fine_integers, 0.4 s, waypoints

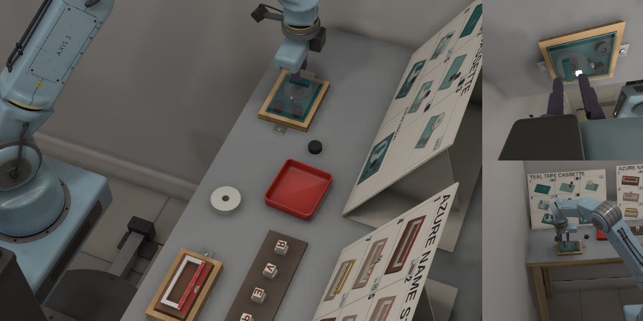R 450 -409 69, 0 -1 -100, -100 0 0, 23. Camera -553 -801 1146, 55 29 -78, 41 -91 -6
45030,-40893,6927,22248,-22142,139,2256

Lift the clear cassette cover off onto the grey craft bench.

44739,-40884,4348,22277,-22110,135,2256
